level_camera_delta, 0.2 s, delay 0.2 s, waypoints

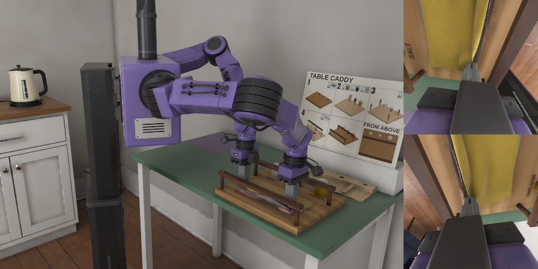R 283 506 961, 0 100 1, 75 -1 66, 2. L 154 506 1107, 0 100 0, -75 0 -66, 2. Base. Camera 567, 0 29 96, 100 -1 0

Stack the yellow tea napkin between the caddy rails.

R499501499500500500501 L499501500500500500501
